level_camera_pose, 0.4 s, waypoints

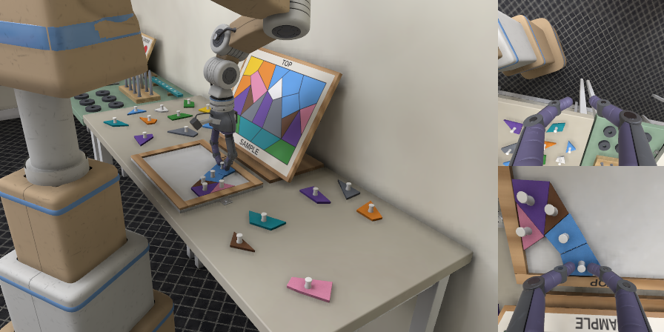R -57 497 997, 1 100 0, -55 1 83, 18, tips 0 -17 146, 0 17 146. L -649 357 1248, 0 100 0, -74 0 67, 25, tips 0 21 146, 0 -21 146. Base. Camera 528, 1 45 89, 100 -2 0
R486624499501600500445501583018t500500500i500500500 L338589562500600500426500567025t500500500i500500500 B500500500

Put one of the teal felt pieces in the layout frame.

R486623499501600500445501583022t500498500i500502500
